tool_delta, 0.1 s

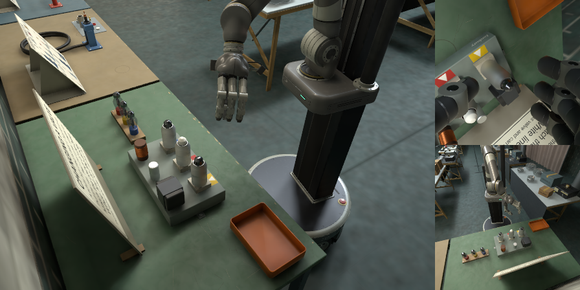R 38 610 814, -8 81 -58, 9 -58 -81, 62, tips 0 -45 175, 30 41 178, 0 41 178, -30 41 178. Base. Camera 880, 1 67 74, 100 -1 0

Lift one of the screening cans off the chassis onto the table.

R474479509512489480504t500499501i500502501m500502501r500502501 B500500500
